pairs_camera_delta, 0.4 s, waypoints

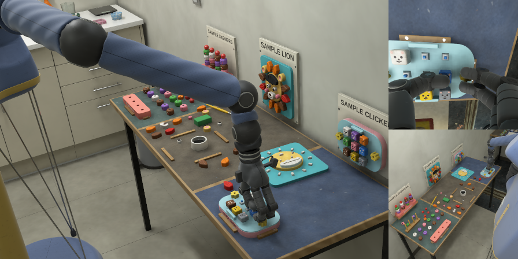R 183 245 1462, 16 92 36, 39 28 -88, 17, tips 0 -18 152, 15 22 161, -15 22 161. Base. Camera 1735, -11 -89 -45

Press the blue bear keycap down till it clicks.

position x=+1 y=+15 z=+4 rotation rx=-4.7 ry=+1.7 rz=-0.9 grip=+19 thumb thumb_x=+0 thumb_y=-19 thumb_z=+18 index index_x=+0 index_y=+0 index_z=+0 middle middle_x=+0 middle_y=+0 middle_z=+0 | base forward=+0 left=+0 turn_left=+0.0
